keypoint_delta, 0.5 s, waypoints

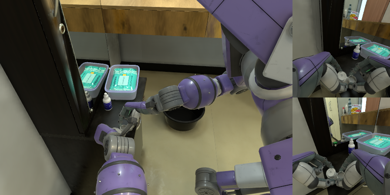R -98 644 535, -48 79 -38, -63 0 78, 10, tips 15 29 124, 16 62 125, 6 45 63, -10 43 55. L -121 643 511, 26 77 59, 91 0 -41, 20, tips 14 -23 124, 15 -72 125, 7 -44 65, -10 -42 57. Camera 661, -1 68 73, 100 2 0

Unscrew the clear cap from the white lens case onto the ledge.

R500500500493500508506500492t502512497i501490497m500500500r500500500 L473499514541500453551500483t500502500i500500500m500501507r500501507
